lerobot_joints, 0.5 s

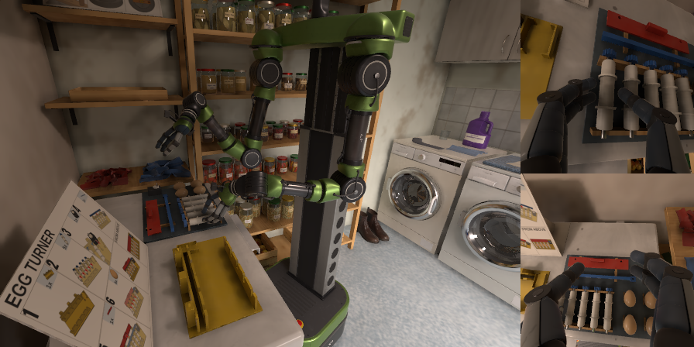R joints 23 5 138 50 -102 90, 531 -301 1108, 69 -12 -71, -17 -99 0, 65, tips 0 -42 145, 12 40 147, -12 40 147. L joints -28 -7 109 51 -57 78, 485 -88 901, 58 -38 -72, -30 -92 24, 31, tips 0 24 145, 12 -24 147, -12 -24 147. Torso joints 644. Base. Camera 879 626 1388, -63 -68 -37, -74 67 2
{"right_j1.pos": 23.4, "right_j2.pos": 5.2, "right_j3.pos": 138.1, "right_j4.pos": 50.0, "right_j5.pos": -102.3, "right_j6.pos": 89.6, "right_grip.pos": 51, "right_thumb_x.pos": 0.0, "right_thumb_y.pos": -41.7, "right_thumb_z.pos": 145.1, "right_index_x.pos": 11.5, "right_index_y.pos": 40.2, "right_index_z.pos": 146.5, "right_middle_x.pos": -11.5, "right_middle_y.pos": 40.2, "right_middle_z.pos": 146.5, "left_j1.pos": -28.3, "left_j2.pos": -7.0, "left_j3.pos": 109.2, "left_j4.pos": 51.5, "left_j5.pos": -56.9, "left_j6.pos": 78.4, "left_grip.pos": 24, "left_thumb_x.pos": 0.0, "left_thumb_y.pos": 24.2, "left_thumb_z.pos": 145.4, "left_index_x.pos": 11.5, "left_index_y.pos": -23.5, "left_index_z.pos": 146.9, "left_middle_x.pos": -11.5, "left_middle_y.pos": -23.5, "left_middle_z.pos": 146.9, "t1.pos": 643.8, "forward.pos": 0.0, "left.pos": 0.0, "turn_left.pos": 0.0}

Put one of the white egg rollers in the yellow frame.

{"right_j1.pos": 23.4, "right_j2.pos": 5.2, "right_j3.pos": 138.1, "right_j4.pos": 50.1, "right_j5.pos": -102.3, "right_j6.pos": 89.6, "right_grip.pos": 52, "right_thumb_x.pos": 0.0, "right_thumb_y.pos": -42.4, "right_thumb_z.pos": 145.5, "right_index_x.pos": 11.5, "right_index_y.pos": 40.5, "right_index_z.pos": 146.5, "right_middle_x.pos": -11.5, "right_middle_y.pos": 40.5, "right_middle_z.pos": 146.5, "left_j1.pos": -28.7, "left_j2.pos": -6.4, "left_j3.pos": 106.6, "left_j4.pos": 52.2, "left_j5.pos": -55.7, "left_j6.pos": 77.3, "left_grip.pos": 24, "left_thumb_x.pos": 0.0, "left_thumb_y.pos": 22.3, "left_thumb_z.pos": 145.4, "left_index_x.pos": 11.5, "left_index_y.pos": -21.2, "left_index_z.pos": 147.0, "left_middle_x.pos": -11.5, "left_middle_y.pos": -21.2, "left_middle_z.pos": 147.0, "t1.pos": 643.8, "forward.pos": -0.1, "left.pos": 0.1, "turn_left.pos": 0.0}
